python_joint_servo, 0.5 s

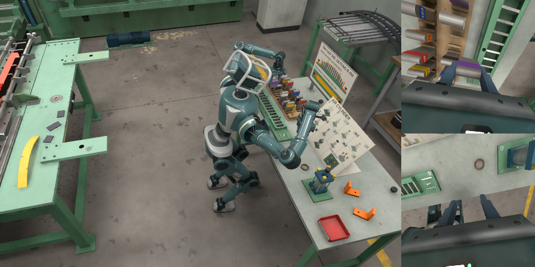R joints 154 73 -115 120 -55 113 -130, 291 -321 1091, -1 0 -100, 0 -100 0, 54. L joints 136 58 -123 109 -66 91 -46, 409 288 1005, 0 0 -100, -100 1 0, 50. Torso joints 306. Base. Camera -487 -1217 2229, 14 67 -73, 98 -22 -1
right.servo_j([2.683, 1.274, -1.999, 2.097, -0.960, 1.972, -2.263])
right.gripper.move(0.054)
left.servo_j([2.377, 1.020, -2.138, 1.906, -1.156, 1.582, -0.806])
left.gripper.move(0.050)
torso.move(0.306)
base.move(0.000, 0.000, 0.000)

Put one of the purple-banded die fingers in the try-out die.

right.servo_j([2.683, 1.276, -1.999, 2.098, -0.962, 1.972, -2.263])
left.servo_j([2.479, 1.337, -2.177, 2.179, -1.254, 1.697, -0.777])
left.gripper.move(0.040)
